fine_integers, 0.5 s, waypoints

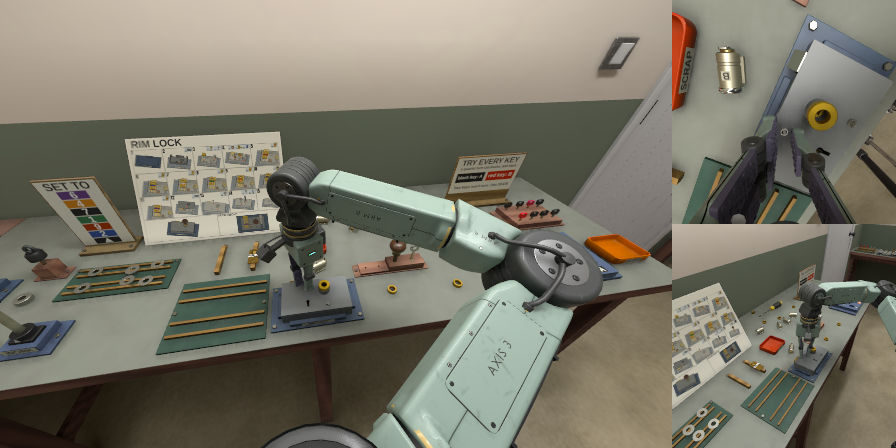R 598 -4 55, 0 0 -100, -91 -41 0, 14. Base. Camera 241 -14 489, 78 -13 -61, -16 -99 0
59823,-443,5467,-26412,17010,-24,1379,0,0,0

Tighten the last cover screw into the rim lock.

59677,-1090,5478,-31392,-933,-22,1382,1,-11,3
